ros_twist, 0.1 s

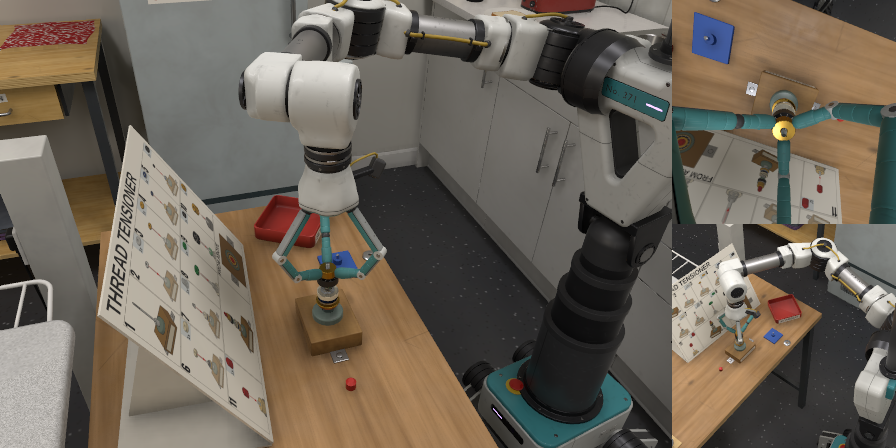R 603 -33 95, 0 0 -100, 36 93 0, 22, tips 0 -17 168, 15 9 168, -15 9 168. Camera 867 518 640, -36 -73 -58, -90 44 1

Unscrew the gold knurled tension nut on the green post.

twist: {linear: {x: 0.000, y: 0.000, z: 0.000}, angular: {x: 0.01, y: 0.00, z: 0.09}}
gripper: {position: 0.005}
thumb: {thumb_x: 0.000, thumb_y: 0.028, thumb_z: -0.015}
index: {index_x: -0.034, index_y: -0.021, index_z: -0.019}
middle: {middle_x: 0.033, middle_y: -0.022, middle_z: -0.019}
